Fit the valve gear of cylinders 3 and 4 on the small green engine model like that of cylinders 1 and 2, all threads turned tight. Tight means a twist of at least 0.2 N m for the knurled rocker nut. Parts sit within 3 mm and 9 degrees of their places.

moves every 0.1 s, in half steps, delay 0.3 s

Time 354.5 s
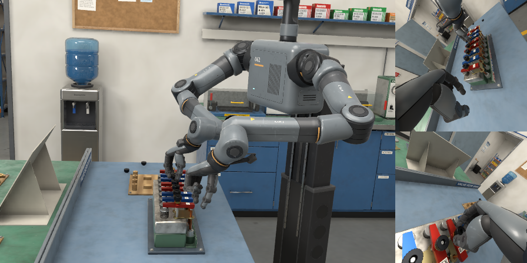C513 R485628648497600500433498574018t517529624i525563624m506564624r486543556e489564717 L506619566487599489566500425013t516474623i525433625m506457574r487460567e611557570

R501496503503410499500e462446544
R501498503501404498500m500501500r500500501
R501498503501404498500r500499505e467436557
R501498503501404498500
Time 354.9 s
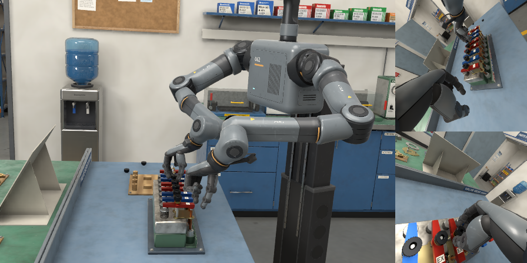C513 R485628648498600499416499554023t517527624i525566625m506567624r486543556e486560720 L506619566487599489566500425013t516474623i525433625m506457574r487460567e611557570

R501496503501404498500t500501500r500499505e480438562
R501498503500404500500r500499505
R499498502500404500500e492444556
R497498501500404500500r500499504
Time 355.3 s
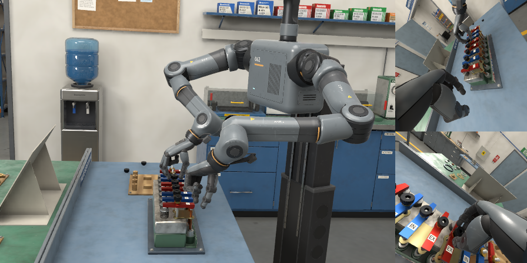C513 R485628649499600500401499485026t517525624i525567625m506568624r487542560e479546732 L506619566487599489566500425013t516474623i525433625m506457574r487460567e611557570

R497498501501404498500e496444530
R497500501499404497500
R498500499499404497500
R496500500499404497500
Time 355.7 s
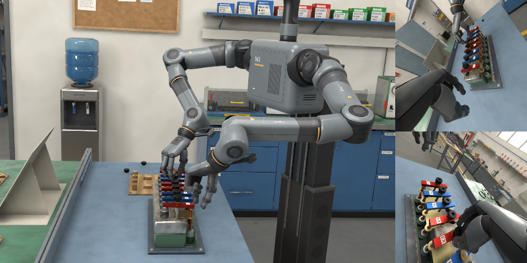C513 R485627649499600501437500423025t517526624i525567625m506568624r487541565e477534743 L506619566487599489566500425013t516474623i525433625m506457574r487460567e611557570

R496498498499402497500
R495498497500404500500e499452417
R495498497500430500500
R497498501503468499500
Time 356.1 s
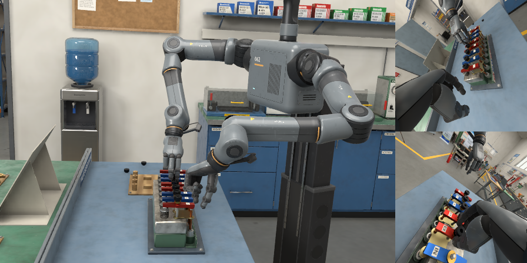C513 R485628649499600500505500400025t517526624i525568625m506568625r487540567e476522741 L506619566487599489566500425013t516474623i525433625m506457574r487460567e611557570

hold
hold
Rt500501500i500499500
R499500497500502500500t500506500i500495500m500495500
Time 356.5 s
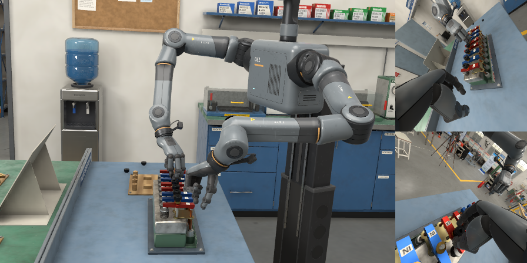C513 R485627649499600500552501415025t517526624i525568625m506568625r487540567e476515729 L506619566488599489566500425013t516474623i525433625m506457574r487460567e611557570

R499500497500504500500
R499500497500506500500i500499500m500495500
R500500500500516500500t500503499i500499499m500499499
R500502500498546499500t501508497i500496498m500498498r500500498
